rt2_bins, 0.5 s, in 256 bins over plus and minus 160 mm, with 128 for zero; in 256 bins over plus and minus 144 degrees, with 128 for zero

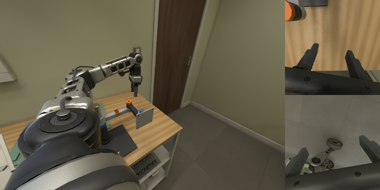R 100 -499 788, 0 0 -100, -87 -50 0, 110. L 360 553 1000, -9 2 -100, 25 97 0, 59. Base. Head 55 30. Camera 92 74 1295, 50 71 -50, 82 -57 0

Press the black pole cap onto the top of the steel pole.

0 128 128 128 128 128 128 0 50 182 100 129 132 114 119 128 128 128 128 128
